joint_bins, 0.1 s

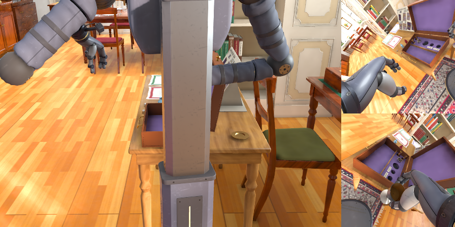R joints 15 33 -91 120 -22 -92 99, 254 -81 175, 0 0 -100, 99 -15 0, 52, tips 15 10 124, 24 77 126, 6 78 125, -10 43 56, -22 42 51. L joints -27 47 16 144 53 -73 -1, 331 268 377, 0 0 -100, -86 51 0, 52, tips 15 -13 125, 23 -81 126, 6 -80 125, -10 -40 66, -22 -39 59. Torso joints 940. Base. Camera -1038 172 742, 91 -13 -39, -14 -99 -2

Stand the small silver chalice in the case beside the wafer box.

127 121 133 124 130 121 132 100 128 128 128 128 128 128 128 128 128 128 128 128 128 128 128 128 128 128 128 128 128 128 138 128 128 128 128 128 128 128 128 128 128 128 128 128 128 128 128 128 128 128
